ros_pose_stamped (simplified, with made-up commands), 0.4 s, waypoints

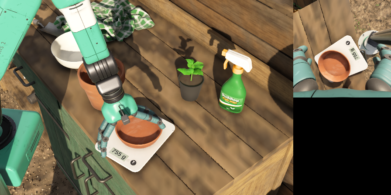R 162 -355 106, -13 -30 -95, -52 84 -19, 126, tips 19 -91 136, 18 90 136, -18 91 136, -18 -91 136. Camera -521 -507 971, 70 11 -71, 14 -99 -2
pose: {position: {x: 0.1624, y: -0.3548, z: 0.1055}, orientation: {x: 0.257, y: -0.952, z: 0.128, w: 0.105}}
gripper: {position: 0.1261}
thumb: {thumb_x: 0.0188, thumb_y: -0.0909, thumb_z: 0.1359}
index: {index_x: 0.0184, index_y: 0.0904, index_z: 0.1357}
middle: {middle_x: -0.0184, middle_y: 0.0906, middle_z: 0.1359}
ring: {ring_x: -0.0184, ring_y: -0.0910, ring_z: 0.1355}

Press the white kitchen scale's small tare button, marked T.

pose: {position: {x: 0.1428, y: -0.3540, z: 0.1114}, orientation: {x: 0.179, y: -0.969, z: 0.132, w: 0.103}}
thumb: {thumb_x: 0.0188, thumb_y: -0.0911, thumb_z: 0.1358}
index: {index_x: 0.0184, index_y: 0.0901, index_z: 0.1359}
middle: {middle_x: -0.0184, middle_y: 0.0910, middle_z: 0.1352}
ring: {ring_x: -0.0184, ring_y: -0.0911, ring_z: 0.1356}
